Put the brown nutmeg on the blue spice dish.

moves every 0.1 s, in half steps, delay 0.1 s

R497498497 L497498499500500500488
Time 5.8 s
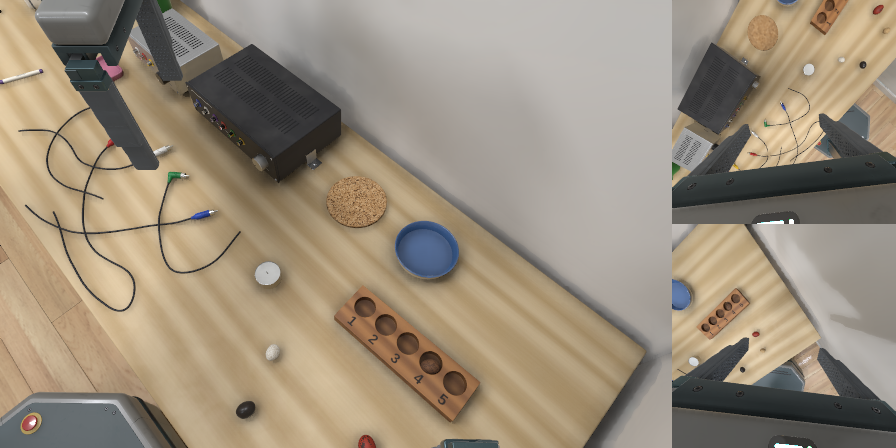C560 R517600234500600500499500400128e460541171 L448596341501600500499500400128e380542392

L509500490500500496500
L526506479501500491488
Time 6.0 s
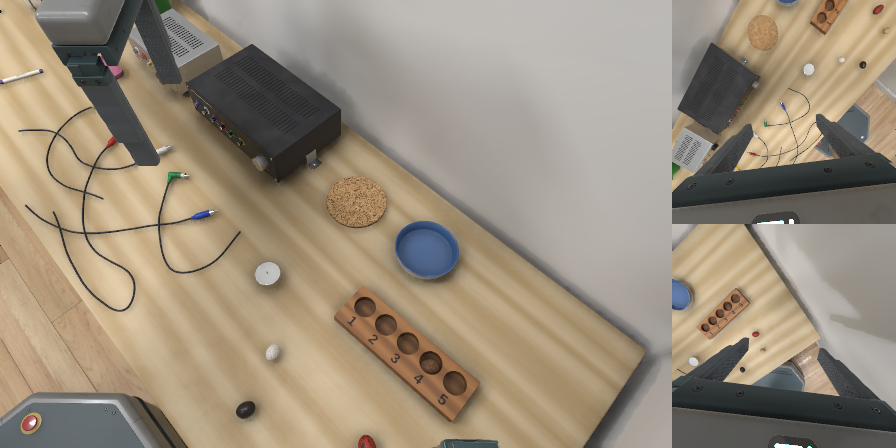C560 R517600234500600500499500400128e460541171 L448596341501600500499500400116e380542392

L550514458500502485500
L573524442500502478488
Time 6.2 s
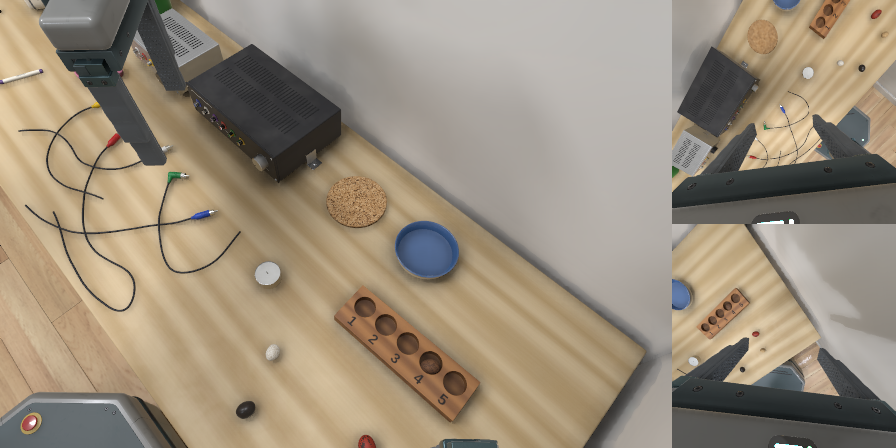C560 R517600234500600500499500400128e460541171 L450597340503600500499500400105e381541391

L591532428499502472500
L602538417499502470489
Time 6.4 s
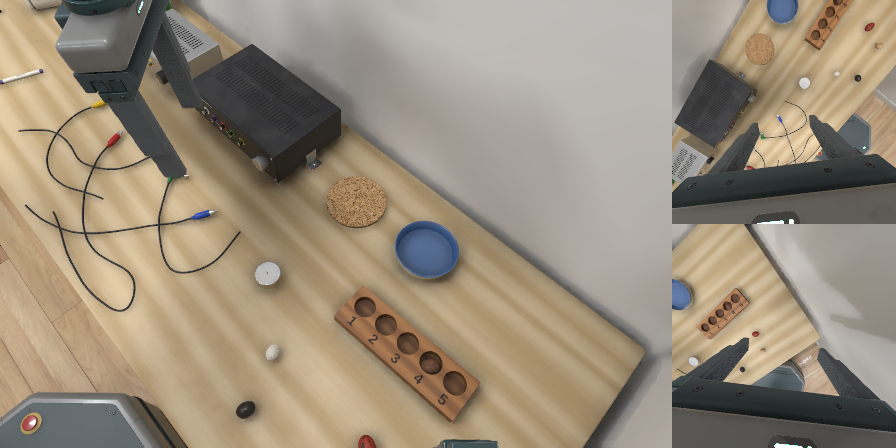C560 R517600234500600500499500400128e460541171 L459600334511599500498500400093e388540389

L608544410498502468500e583484466
L609546408498502468488
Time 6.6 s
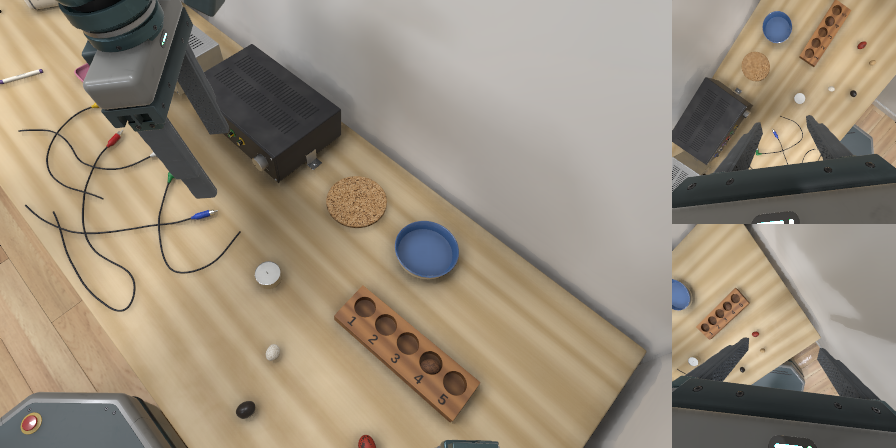C560 R517600234500600500499500400128e460541171 L465603328517598500498500400082e391539388

L609550408498502468500
L609552408498502468488
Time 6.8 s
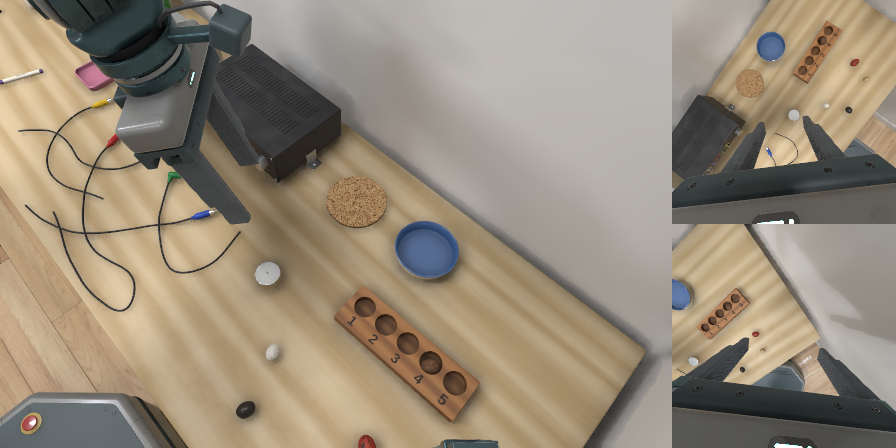C560 R517600234500600500499500400128e460541171 L477608319528596499497500400070e402537383

L610554409498502468500
R497498499 L608556410497502467489e592522445
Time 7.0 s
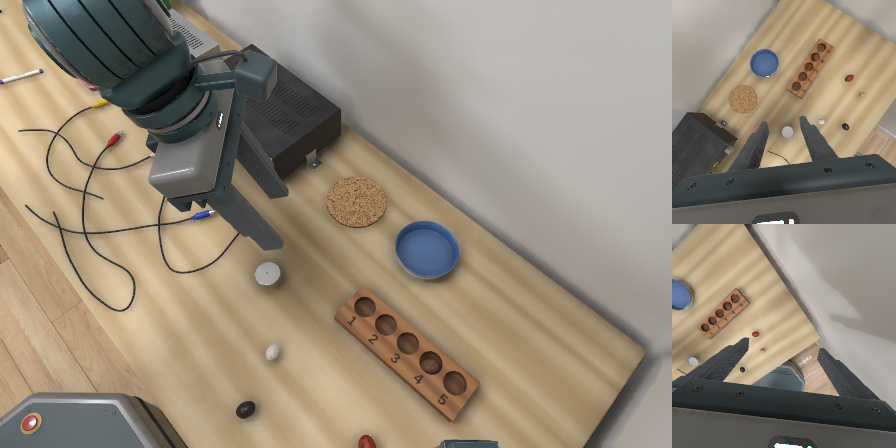C560 R517600234500600500499500400128e460541171 L484611314533594499497500400058e406538381

L606558411497502467500e590530441
L604560412497502467488e590536435
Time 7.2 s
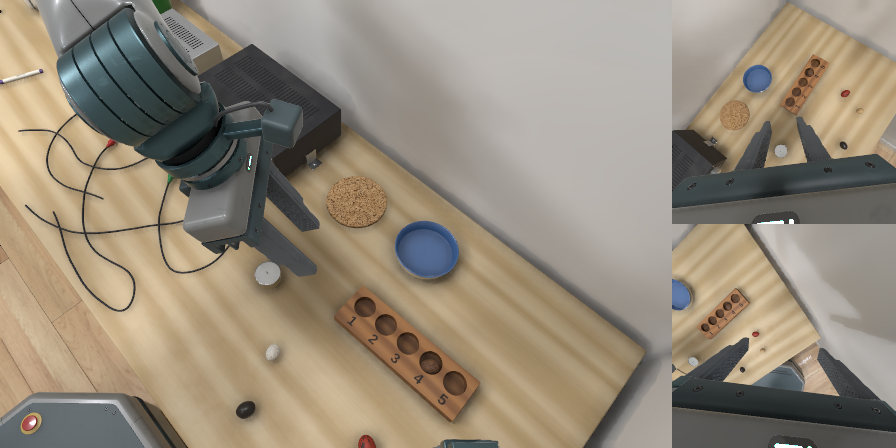C560 R517600234500600500499500400128e460541171 L493616307541591499497500400047e414539376

L605562414498502468500
L604566416498502468491
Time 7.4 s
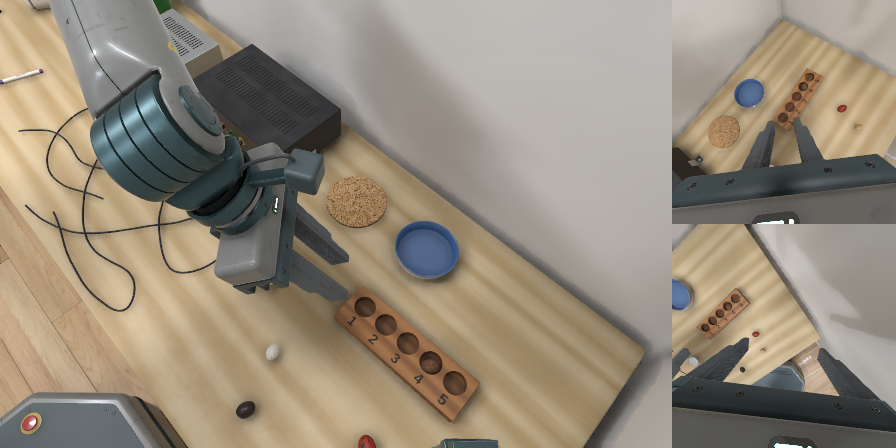C560 R517600234500600500499500400128e460541171 L502621300549587498496500400035e422541371

L600568422498502468500
L595572431499502466500
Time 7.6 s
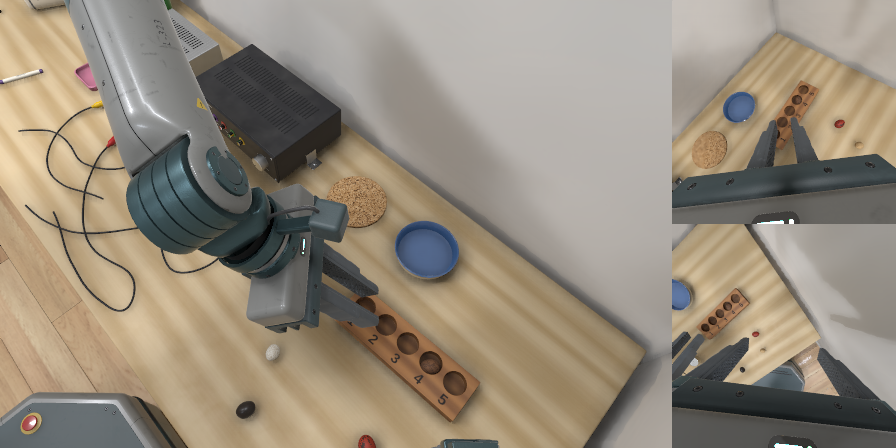C560 R517600234500600500499500400128e460541171 L513628291558582497496500400026e432548362

L584568442499502466500e552578442
L572562455499502466500
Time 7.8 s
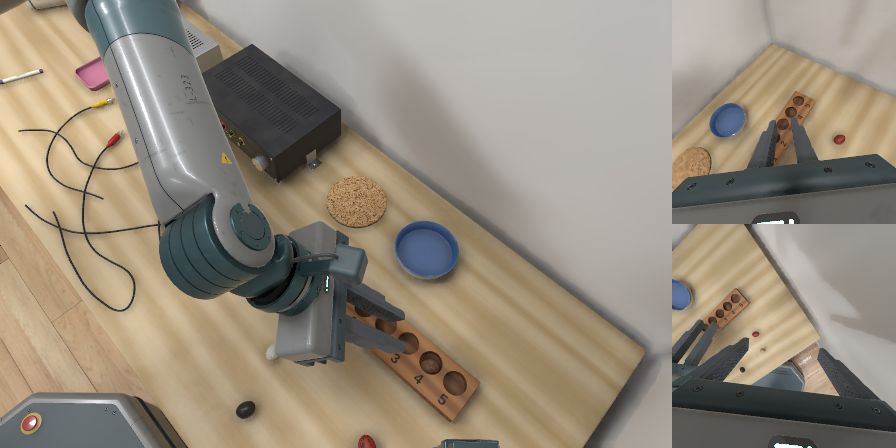C560 R517600234500600500499500400128e460541171 L519633287563577497495500400026e434552360

L554548469499502470500
L538536482498502475500
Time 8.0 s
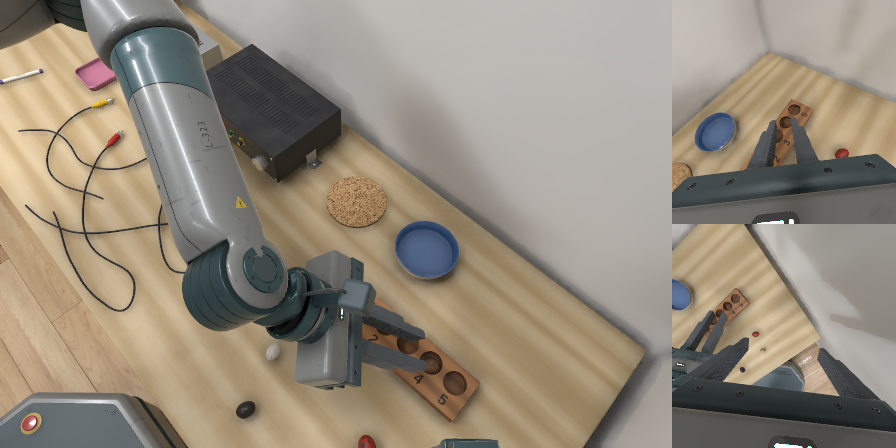C560 R517600234500600500499500400128e460541171 L525638284570571496495500400026e438558355

L522522491499502481500
L511512495
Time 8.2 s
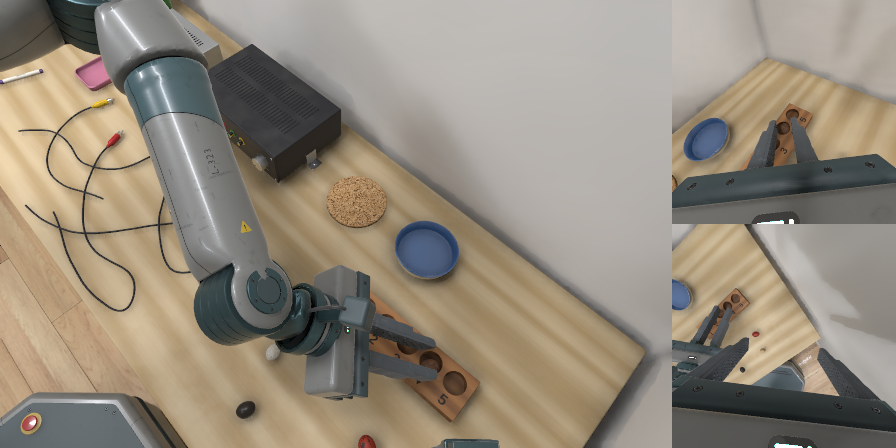C560 R517600234500600500499500400128e460541171 L529642282575566495494500400026e439565353

hold
hold
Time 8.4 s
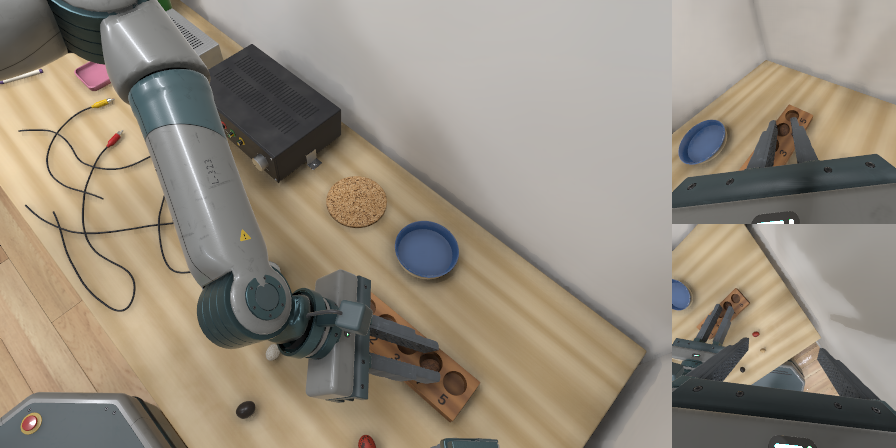C560 R517600234500600500499500400128e460541171 L529643282576564495494500400026e439566353

hold
hold
hold
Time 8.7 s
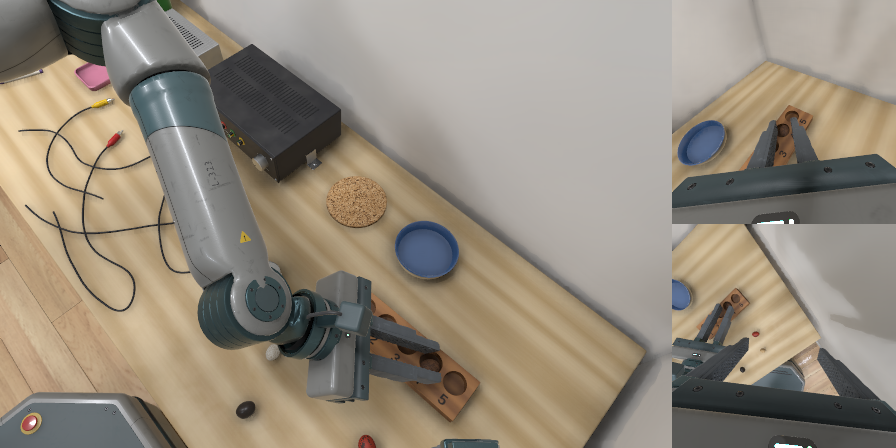C560 R517600234500600500499500400128e460541171 L529643282577564495494500400026e439566353

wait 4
L497496499
L495494498
hold
hold
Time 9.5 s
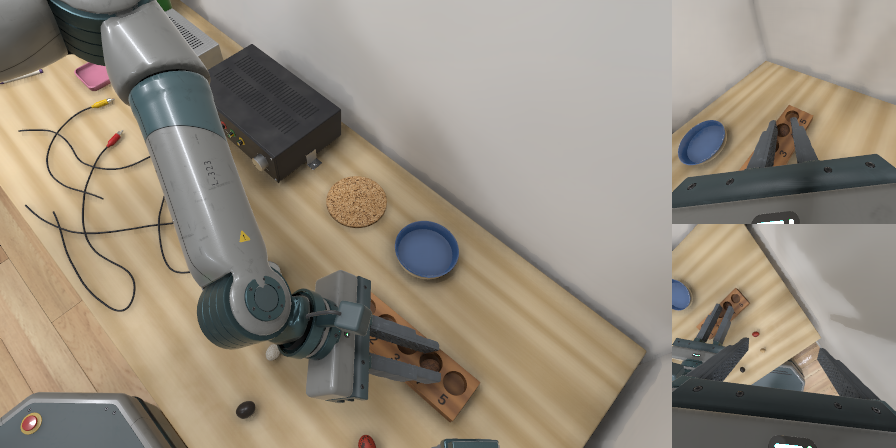C560 R517600234500600500499500400128e460541171 L529642282577564495494500400026e439566353

hold
L499498498
L506504500500498500500
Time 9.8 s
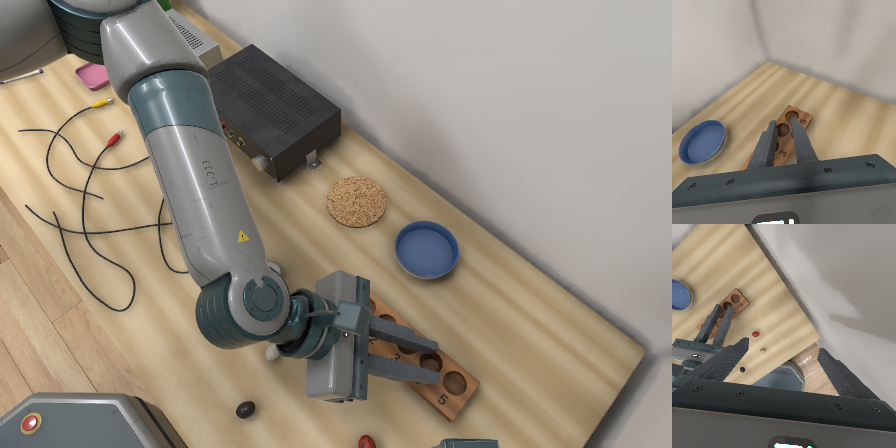C560 R517600234500600500499500400128e460541171 L529642282577564495494500400026e439566353

L513512501
L513516501
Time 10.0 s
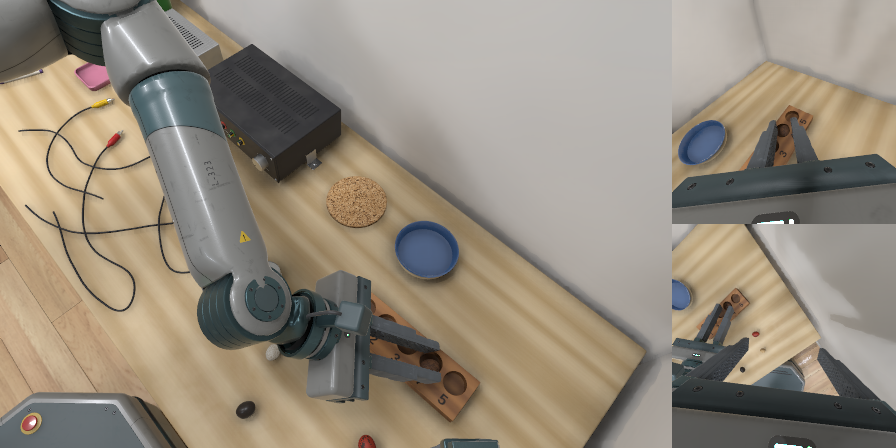C560 R517600234500600500499500400128e460541171 L530643282577564496494500400026e439567353

L511516500500498500497
L504510500500498500496
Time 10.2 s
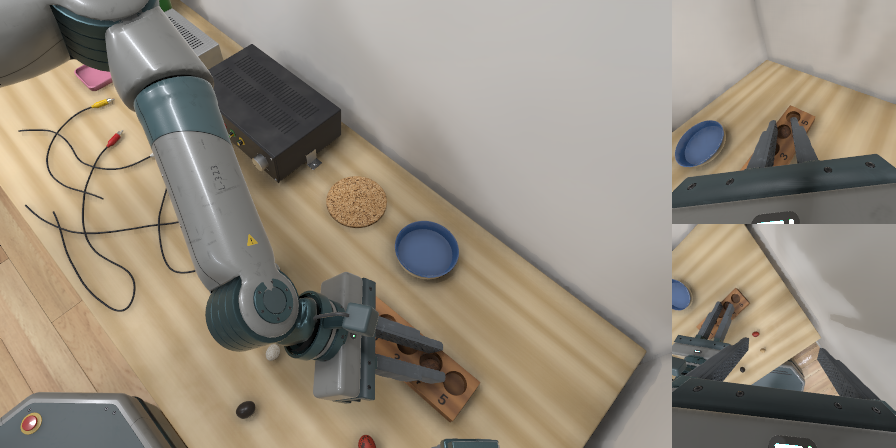C560 R517600234500600500499500400128e460541171 L531645283577564496495500400025e440568352

hold
L498500501
